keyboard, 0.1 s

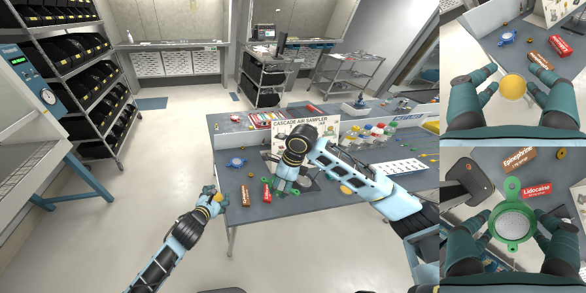R 224 478 311, 0 100 0, 46 0 89, 64, tips 19 -41 131, 19 40 131, -19 40 131, -19 -41 131. L -7 558 316, 36 50 79, 85 16 -49, 48, tips 19 32 131, 19 -32 131, -19 -33 131, -19 32 131. Base. Camera 699, 0 67 74, 100 0 0

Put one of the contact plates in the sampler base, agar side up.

R> x15 B -6 -28 1.4
